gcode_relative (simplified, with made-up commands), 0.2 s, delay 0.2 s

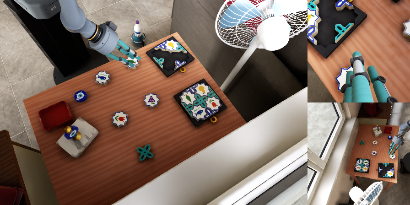R 542 61 74, 45 42 -79, 88 -36 31, 33. Base. Camera 944 -285 836, -24 31 -92, 75 66 2

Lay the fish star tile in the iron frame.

G91 G1 X-22.1 Y-40.9 Z-3.6 A-1.3 B2.0 C-11.9 S33.1
